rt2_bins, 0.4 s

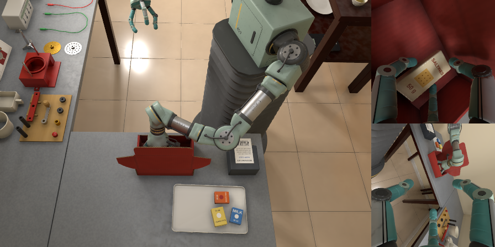R 434 -280 274, 11 88 -47, 87 14 48, 89, tips 0 -53 147, 45 26 147, -45 26 147. L 580 235 34, 17 39 -90, 35 83 43, 74, tips 0 45 147, 39 -23 147, -39 -23 147. Base. Camera 697 699 1236, -21 -42 -88, -92 39 4

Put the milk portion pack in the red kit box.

0 128 128 128 128 128 128 95 128 128 128 128 128 128 128 128 128 127 128 146 127 128 129 126 128 127 127 126 129 128 130 129 128 128 128 128
